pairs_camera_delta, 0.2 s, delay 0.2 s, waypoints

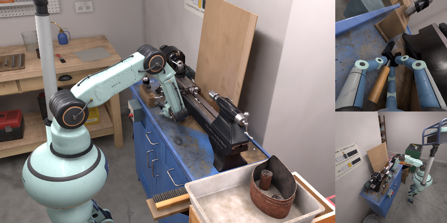R -5 -21 1731, -24 -12 96, 79 -61 12, 21, tips 0 -19 147, 16 9 147, -15 11 147. Base. Camera 1755, 0 -85 -52

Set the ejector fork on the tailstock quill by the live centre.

position x=+0 y=+5 z=-9 rotation rx=+0.0 ry=-0.1 rz=+0.1 grip=-19 thumb thumb_x=+0 thumb_y=+7 thumb_z=-2 index index_x=-7 index_y=-4 index_z=-2 middle middle_x=+6 middle_y=-6 middle_z=-2
